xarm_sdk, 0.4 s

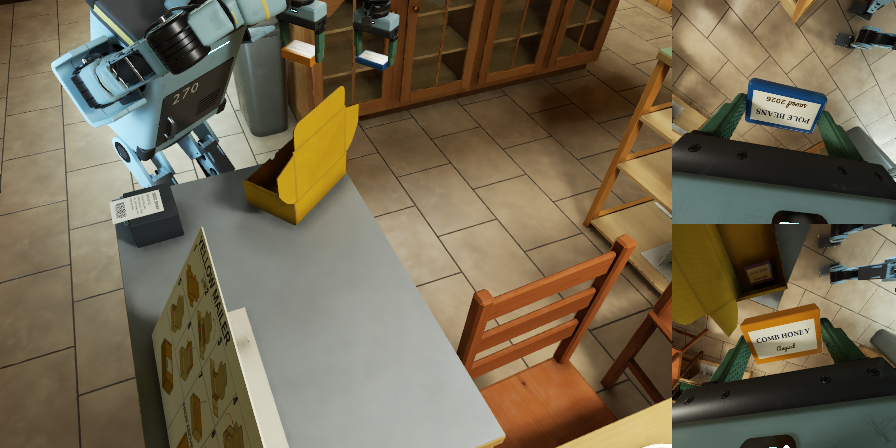R 433 70 307, -1 -1 -100, -100 -5 1, 84. L 483 313 200, 0 0 -100, -100 -6 0, 90. Base. Camera 1200 -835 946, -41 56 -72, 81 59 -1
right.set_servo_cartesian([433.0, 69.9, 306.9, 179.5, -0.4, -86.9])
right.set_gripper_position(649)
left.set_servo_cartesian([482.6, 312.9, 199.9, -179.8, 0.1, -86.7])
left.set_gripper_position(692)
base.move(0.0, 0.0, 0.0)

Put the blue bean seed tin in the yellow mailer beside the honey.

right.set_servo_cartesian([445.0, 45.1, 269.0, 179.5, -0.4, -86.9])
right.set_gripper_position(629)
left.set_servo_cartesian([482.3, 313.3, 200.1, -179.8, 0.1, -86.7])
left.set_gripper_position(662)
base.move(0.2, -0.3, 0.0)
